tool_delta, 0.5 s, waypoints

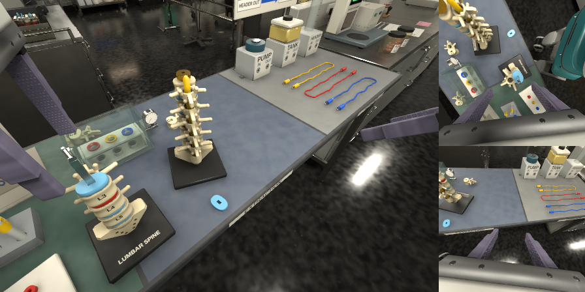R 326 258 295, -24 78 57, 92 -1 40, 75. L -219 200 178, 1 100 1, 35 1 -94, 108. Base. Head 5 46. Camera 442, 0 72 69, 100 0 0

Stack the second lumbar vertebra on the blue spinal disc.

R500500500 L461383535501501567500
